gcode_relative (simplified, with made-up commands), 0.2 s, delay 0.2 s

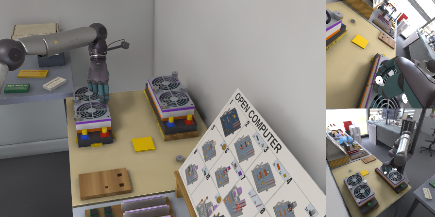R 572 203 99, 0 -1 -100, -30 -95 1, 18, tips 14 29 124, 23 62 125, 6 62 125, -10 42 56, -22 42 51. Base. Camera 246 -1001 848, 36 76 -54, 91 -41 2

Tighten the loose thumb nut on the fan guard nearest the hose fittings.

G91 G1 X0.1 Y0.8 Z0.2 A0.0 B-0.5 C0.3 S16.2
M100 (thumb) -1.0 -12.4 3.0
M100 (index) 0.2 3.7 1.0
M100 (middle) 0.1 3.6 1.1
M100 (ring) 0.1 -1.3 0.0
